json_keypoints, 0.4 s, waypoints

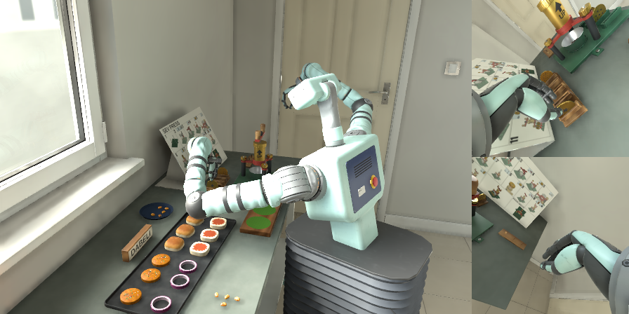R 554 -414 1089, 0 1 -100, 96 26 0, 5, tips 12 31 105, 18 48 105, 3 48 105. L 585 94 873, 3 -7 -100, -43 90 -7, 19, tips 13 -23 104, 18 -55 105, 4 -55 105. Base. Camera -438 1160 1531, 60 -71 -36, -76 -65 1
{"right": {"points": [553.9, -414.9, 1209.2, 542.2, -417.5, 1089.2, 566.1, -411.0, 1089.3], "thumb": [12.2, 30.6, 104.7], "index": [17.9, 47.9, 105.4], "middle": [3.5, 48.0, 105.3]}, "left": {"points": [581.7, 101.9, 993.1, 576.5, 111.8, 872.0, 593.2, 76.3, 874.8], "thumb": [13.0, -23.4, 104.3], "index": [17.7, -55.3, 105.3], "middle": [3.7, -55.4, 105.3]}, "base": [0.0, 0.0, 0.000]}

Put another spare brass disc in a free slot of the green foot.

{"right": {"points": [554.1, -414.9, 1209.2, 542.2, -417.5, 1089.1, 566.4, -410.9, 1089.2], "thumb": [12.4, 30.3, 104.8], "index": [18.2, 48.4, 105.6], "middle": [3.5, 48.6, 105.0]}, "left": {"points": [581.4, 101.8, 973.2, 577.2, 111.8, 852.1, 593.6, 76.2, 855.0], "thumb": [13.1, -23.2, 104.3], "index": [17.6, -55.2, 105.3]}, "base": [0.0, -0.2, -0.001]}
